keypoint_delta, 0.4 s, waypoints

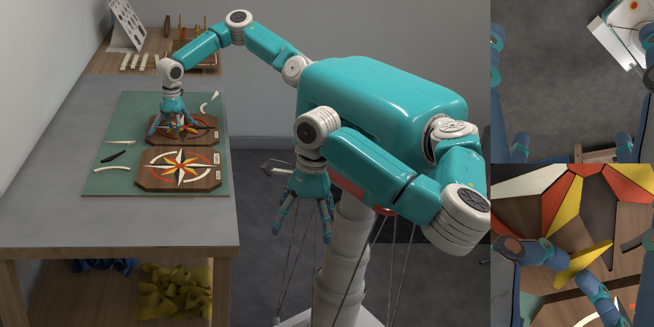R -211 742 1500, 3 100 -2, 54 -3 -84, 11, tips 0 -12 111, 87 0 116, 0 13 112, -87 0 116. L 155 594 809, 0 100 0, -54 0 84, 126, tips 0 73 123, 73 0 123, 0 -73 123, -73 0 123. Base. Camera 793, 3 50 87, 100 -5 0

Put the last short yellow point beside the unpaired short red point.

R537500585503499488497500512t500503498i503500497m500496498r497500498 L500500500500501500500501500 B500500500
